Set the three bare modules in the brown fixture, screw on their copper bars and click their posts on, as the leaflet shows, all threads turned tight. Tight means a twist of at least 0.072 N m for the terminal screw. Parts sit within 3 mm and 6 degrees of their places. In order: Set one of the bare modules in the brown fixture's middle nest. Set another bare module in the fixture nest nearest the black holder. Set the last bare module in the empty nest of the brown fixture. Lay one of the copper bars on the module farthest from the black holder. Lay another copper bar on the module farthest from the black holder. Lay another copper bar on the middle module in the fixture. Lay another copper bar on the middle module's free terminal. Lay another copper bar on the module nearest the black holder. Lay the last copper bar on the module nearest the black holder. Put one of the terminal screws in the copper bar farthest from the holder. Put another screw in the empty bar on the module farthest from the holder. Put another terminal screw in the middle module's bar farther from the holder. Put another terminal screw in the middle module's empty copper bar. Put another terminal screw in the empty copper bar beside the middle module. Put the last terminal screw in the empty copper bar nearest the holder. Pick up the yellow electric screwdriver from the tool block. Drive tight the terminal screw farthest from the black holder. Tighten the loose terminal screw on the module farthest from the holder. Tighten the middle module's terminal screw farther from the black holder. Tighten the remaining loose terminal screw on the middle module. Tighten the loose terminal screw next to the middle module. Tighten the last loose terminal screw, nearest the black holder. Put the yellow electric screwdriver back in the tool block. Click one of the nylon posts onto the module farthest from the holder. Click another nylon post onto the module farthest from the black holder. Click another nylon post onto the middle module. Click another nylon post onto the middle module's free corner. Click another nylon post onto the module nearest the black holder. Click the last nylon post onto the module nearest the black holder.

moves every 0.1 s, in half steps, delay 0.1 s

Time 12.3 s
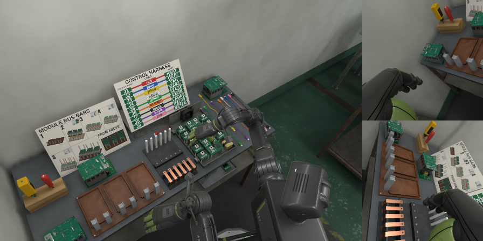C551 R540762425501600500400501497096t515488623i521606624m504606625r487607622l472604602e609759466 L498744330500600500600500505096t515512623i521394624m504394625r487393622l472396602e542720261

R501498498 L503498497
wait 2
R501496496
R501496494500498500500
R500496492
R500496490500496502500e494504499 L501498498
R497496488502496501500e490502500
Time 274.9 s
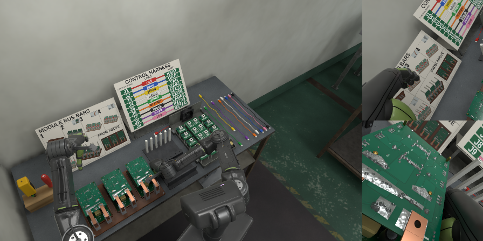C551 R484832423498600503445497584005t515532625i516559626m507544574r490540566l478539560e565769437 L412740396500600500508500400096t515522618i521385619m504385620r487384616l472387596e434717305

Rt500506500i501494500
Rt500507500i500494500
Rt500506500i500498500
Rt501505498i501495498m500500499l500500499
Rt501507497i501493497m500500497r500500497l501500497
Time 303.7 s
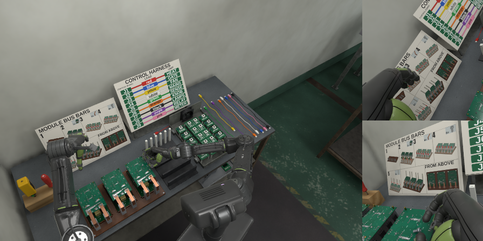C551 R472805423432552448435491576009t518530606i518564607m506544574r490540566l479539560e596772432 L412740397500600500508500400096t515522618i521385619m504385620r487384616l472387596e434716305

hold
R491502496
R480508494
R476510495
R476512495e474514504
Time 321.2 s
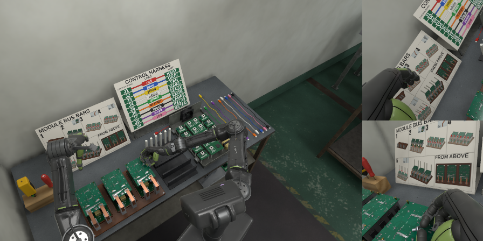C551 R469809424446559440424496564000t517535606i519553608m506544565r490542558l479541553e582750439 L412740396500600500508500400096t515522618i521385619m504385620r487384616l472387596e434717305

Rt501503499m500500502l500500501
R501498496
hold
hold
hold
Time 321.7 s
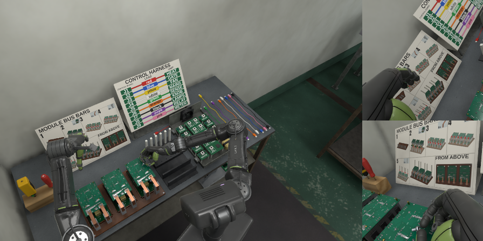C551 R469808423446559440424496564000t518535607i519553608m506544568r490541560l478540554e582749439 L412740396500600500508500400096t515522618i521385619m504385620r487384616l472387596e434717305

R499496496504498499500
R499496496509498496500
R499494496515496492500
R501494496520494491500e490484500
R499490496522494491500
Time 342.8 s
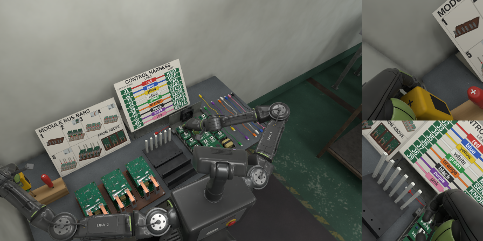C551 R529793462493600506422491562009t517530606i518564608m506543574r490540566l478539559e626726445 L340772381500600501555500417035t515479624i522428626m505428625r488436621l473434609e414740323

L563448481500524500500
L582474472498532500500
L590486470498536500500
L590488472500536500500
L591488474500536498500
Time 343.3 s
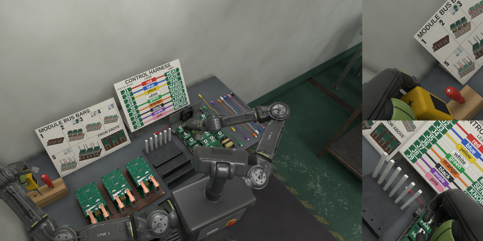C551 R529793461493600506422491562009t517530606i518564608m506543574r490540566l478539559e626726445 L356761377499600500534500406035t515479624i522428626m505428625r488436621l473434609e416742311

L591488474500536498500t506459483m500516494
L591488474500536498500
L590488472500536498500
L590488472501536498500
L590488472501536498500
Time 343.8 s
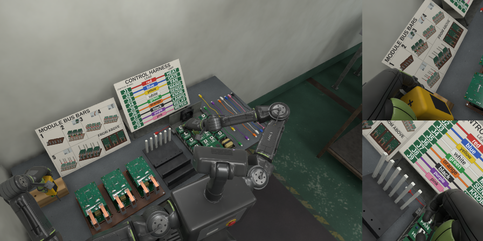C551 R529793462493600506422491562009t517530606i518564608m506543574r490540566l478539559e626726446 L380759370499600500502500400035t516479624i522428626m504428625r488436621l473434609e420750300

L592488472500538498500
L590488472500536500500
L588488473500534500500e509524487
L581488477500532498500
L555492483499524496500
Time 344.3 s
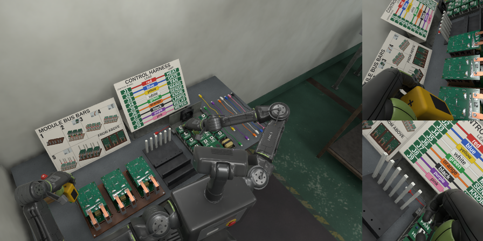C551 R529793462493600506422491562009t517530606i518564608m506543574r490540566l478539559e626726446 L405756362499600501466500406035t516479624i522428626m504428625r488436621l473434609e423757293

L530496489501516494500
L515502494501508494500
L506506499
L504504499
hold
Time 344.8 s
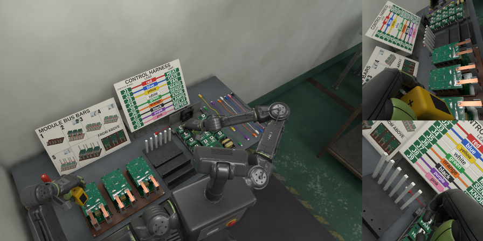C551 R529793462493600506422491562009t517530606i518564608m506543574r490540566l478539559e626726446 L411758360502600501457502410035t516479624i522428626m504428625r488436621l473434609e424759292

hold
hold
L503496503498500500500
L501496506497500503500
L501498506
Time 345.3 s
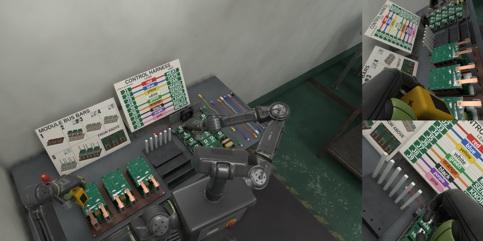C551 R529793462493600506422491562009t517530606i518564608m506543574r490540566l478539559e626726446 L411758360502600500457501410035t516479624i522428626m504428625r488436621l473434609e424758292

L503500503
L502500501
hold
L504496499
hold
hold
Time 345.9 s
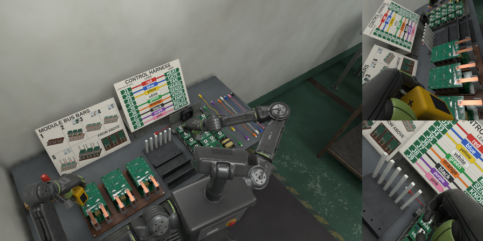C551 R529793462493600506422491562009t517530606i518564608m506543574r490540566l478539559e626726446 L411759361501600499457500410035t516479624i522428626m504428625r488436621l473434609e424758292

hold
L502502500
L502508500
L501512498
L503512497
L504510499
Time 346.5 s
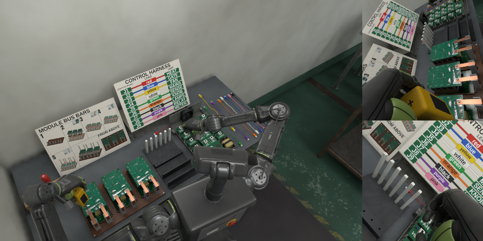C551 R529793462493600506422491562009t517530606i518564608m506543574r490540566l478539559e626726446 L410761361501600499457500410035t516479624i522428626m504428625r488436621l473434609e424759292

L504504499t504459483m500516494
L502500500
L502500500
L502502500
L504504499
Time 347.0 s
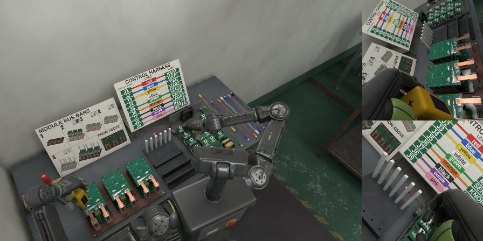C551 R529793462493600506422491562009t517530606i518564608m506543574r490540566l478539559e626726446 L410763361501600499457500410035t516479624i522428626m504428625r488436621l473434609e425760290

L504506499498500500500
L502508500
L502510500
hold
hold
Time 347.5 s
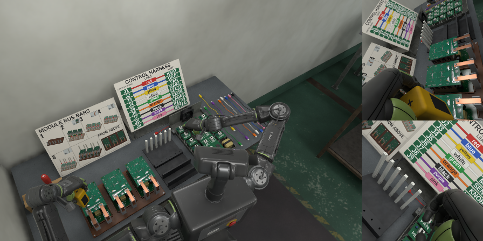C551 R529793462493600506422491562009t517530606i518564608m506543574r490540566l478539559e626726446 L411764361501600499457499410035t516479624i522428626m504428625r488436621l473434609e425760290

hold
hold
hold
hold
L500510498
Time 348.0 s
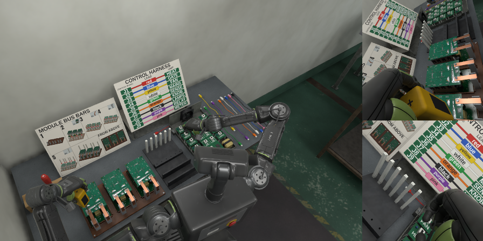C551 R529793461493600506422491562009t517530606i518564608m506543574r490540566l478539559e626726446 L411764361501600499457499410035t516479624i522428626m504428625r488436621l473434609e425760290

hold
Lt503459484i498527491
hold
hold
hold
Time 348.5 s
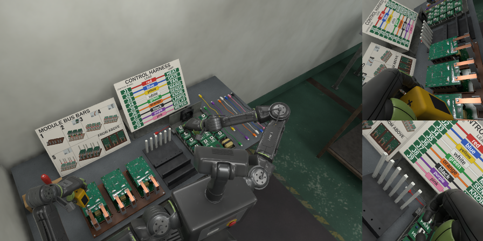C551 R529793462493600506422491562009t517530606i518564608m506543574r490540566l478539559e626726446 L411764361501600499457499410035t515479624i521428626m504428625r488436621l473434609e425760290

hold
L502510500
hold
hold
L500510498
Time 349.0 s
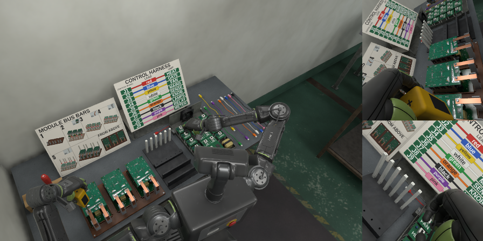C551 R529793461493600506422491562009t517530606i518564608m506543574r490540566l478539559e626726446 L411764361501600499457499410035t515479624i521428626m504428625r488436621l473434609e425760290

hold
hold
hold
hold
hold
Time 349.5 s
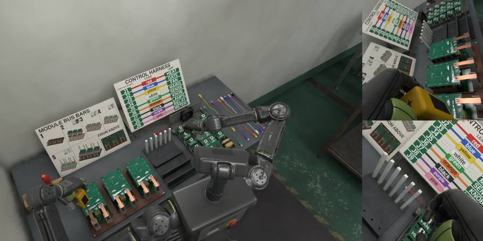C551 R529793461493600506422491562009t517530606i518564608m506543574r490540566l478539559e626726446 L411764361501600499457499410035t515479624i521428626m504428625r488436621l473434609e425760290

hold
L501510498
hold
Lt502460484m501516494
L500510498
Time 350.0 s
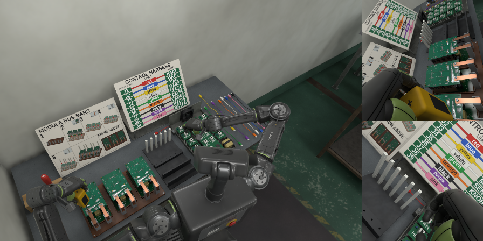C551 R529793461493600506422491562009t517530606i518564608m506543574r490540566l478539559e626726446 L411764361501600499457499410035t515479624i521428626m504428625r488436621l473434609e425760290

hold
hold
hold
hold
hold
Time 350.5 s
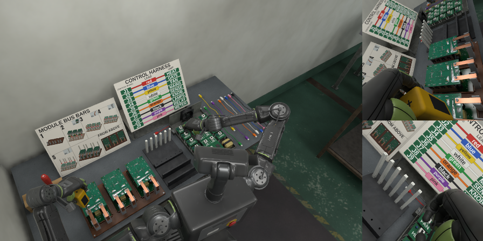C551 R529793462493600506422491562009t517530606i518564608m506543574r490540566l478539559e626726446 L411765361501600499457499410035t514479624i520428626m504428625r488436621l473434609e425761290

hold
hold
hold
hold
hold
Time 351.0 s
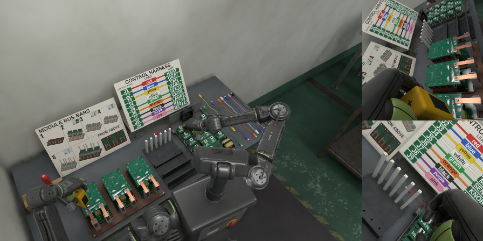C551 R529793462493600506422491562009t517530606i518564608m506543574r490540566l478539559e626726446 L411765361501600499458499409035t517479624i520428626m504429625r488436621l473434609e426761290

L501508498
Lt497459484
hold
Lt489459484m501511496
Lt485459484i502528491
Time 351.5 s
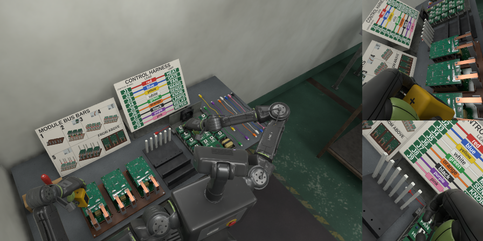C551 R529793462493600506422491562009t517530606i518564608m506543574r490540566l478539559e626726446 L410765361501600499459499409032t527478624i518428625m504433624r488436621l473434609e426761290

Lt484459483
L504508499t483459483
hold
L502510500
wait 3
Li503529490m502511496
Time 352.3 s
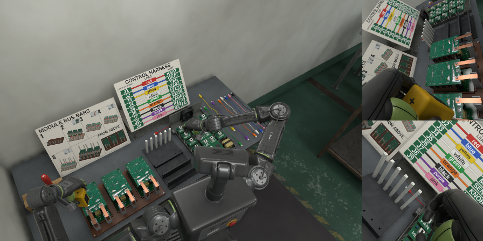C551 R529793461493600506422491562009t517530606i518564608m506543574r490540566l478539559e626726446 L411765361501600499459499409033t526478624i517428625m503433624r488436621l473434609e426761290

hold
hold
L501510498
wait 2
L501508498500502500500
L501506498500498500500m501510496
L502502500500490500500
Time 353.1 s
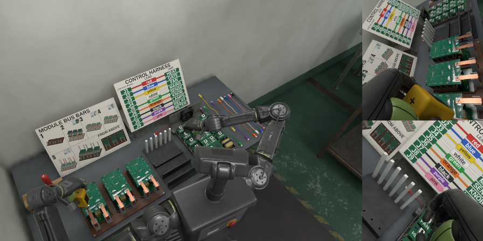C551 R529793462493600506422491562009t517530606i518564608m506543574r490540566l478539559e626726446 L411765361501600499460500408033t526478624i518428626m504432624r488436621l473434609e426761289

L502498500498484500500
L502494500500480500500
L502492500500480500500t486459482i501528491e502510500
L502490500500486500500
L500490500500492500500
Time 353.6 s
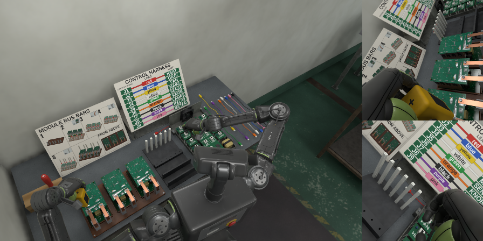C551 R529793462493600506422491562009t517530606i518564608m506543574r490540566l478539559e626726446 L411765361501600499479499402035t519478624i520427626m504429625r488436621l473434609e427764288

L502490500500494500500
L502490500500494502500
L504490499500490502500t492460483m501515495r499500500
L504490499500484500500
L504490499500480500500
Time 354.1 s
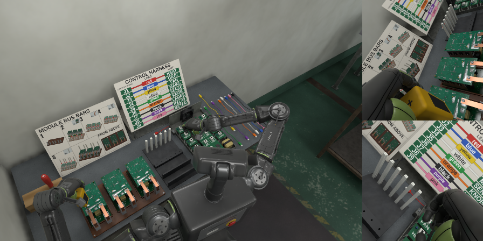C551 R529793462493600506422491562009t517530606i518564608m506543574r490540566l478539559e626726446 L410764361501600499489499401035t515478624i520427626m505428625r487436621l473434609e428764287

L504490499500480500500
L504490499500480502500
L502490500500480502500t497461484i500526491r501500500
L502490500498486500500
L503490497498492500500
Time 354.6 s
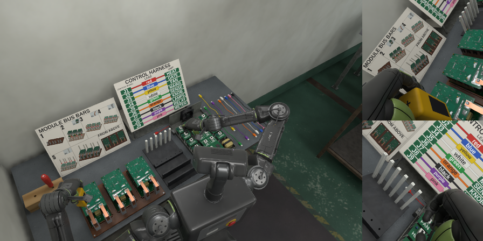C551 R529793462493600506422491562009t517530606i518564608m506543574r490540566l478539559e626726446 L410764361501600500511500401035t507478623i522429626m506426626r487436621l473434609e430765285

hold
Lt504461485i499524492m499518494r499499500
hold
L504490499t505461485r500501500
L504490499498500500500
L504490499498498500500t506460485
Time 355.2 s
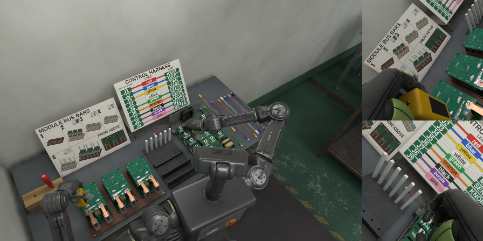C551 R529793462493600506422491562009t517530606i518564608m506543574r490540566l478539559e626726445 L410764361501600500514500401035t507478624i523429626m505426626r487435621l473434609e430765285

L504490499499496502500t507460485
L504490499500494502500
L503492497500492500500t509460484
L503496497498492500500
L502498500498494500500t512460484m499519493
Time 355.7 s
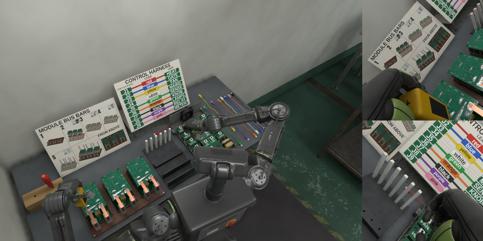C551 R529793462493600506422491562009t517530606i518564608m506543574r490540566l478539559e626726446 L411763361501600500519500402035t506478623i523430626m506426626r487437621l473434609e430765285

hold
Lt512459484i497524492
hold
hold
L504496499500498500500
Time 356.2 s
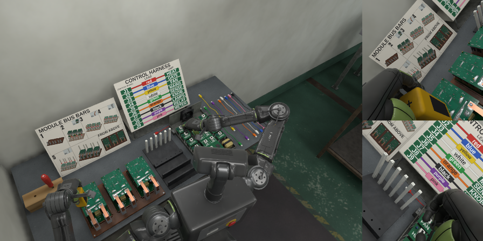C551 R529793462493600506422491562009t517530606i518564608m506543574r490540566l478539559e626726446 L410764361501600499522499402035t512479624i521429626m505428625r487437621l473434609e430765285

L504494499
L504484499500500500500
L504476501500504500500
L510476506500512500500e487492515
L517480510500522500500e486492518
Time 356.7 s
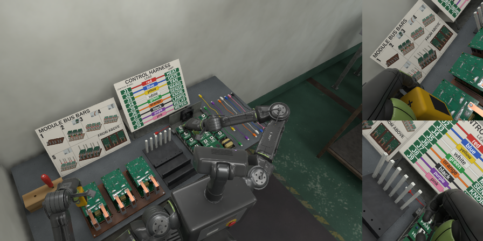C551 R529793461493600506422491562009t517530606i518564608m506543574r490540566l478539559e626726446 L411761361501600500522499402035t514479624i521429626m505428625r487437621l473434609e429764286

L522484513500528500500t507458483i499526491m500516494
L524488513500532498500
L524490513500534498500
L524492513500534500500
L524492515500532500500
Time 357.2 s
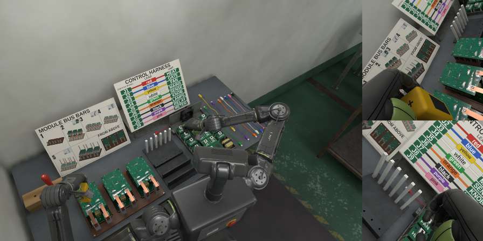C551 R529793462493600506422491562009t517530606i518564608m506543574r490540566l478539559e626726446 L416758364502600499492499400035t516479625i520429626m504429625r487437621l473434609e425760290

L524492515500532498500
L524492513500532498500
L523492511502530500500
L519494510502526500500
L514496509500520498500
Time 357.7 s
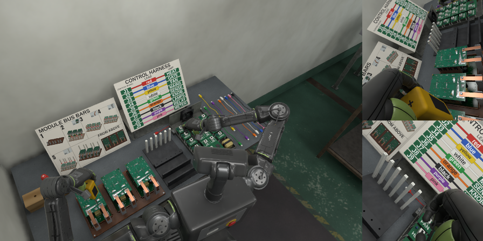C551 R529793462493600506422491562009t517530606i518564608m506543574r490540566l478539559e626726446 L421757368502600499466499406035t516479625i520429626m504429625r487437621l473434609e423757293

L509502504
L506506501500504500500
L506504499
hold
hold
